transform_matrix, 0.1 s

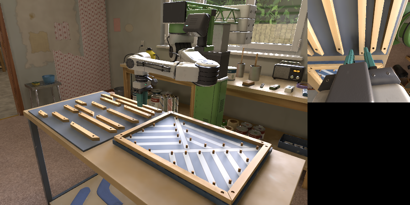R 607 -34 85, 1 0 -100, -99 -16 -1, 31. Base. Camera 1324 698 468, -69 -63 -35, -67 74 0
matrix: 0.160 -0.987 0.006 0.607 -0.987 -0.160 0.002 -0.034 -0.001 -0.007 -1.000 0.085; gripper: 0.031
base: 0.000 0.000 0.000

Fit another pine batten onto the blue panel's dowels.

matrix: 0.013 -1.000 -0.002 0.594 -1.000 -0.013 0.003 -0.050 -0.003 0.002 -1.000 0.084
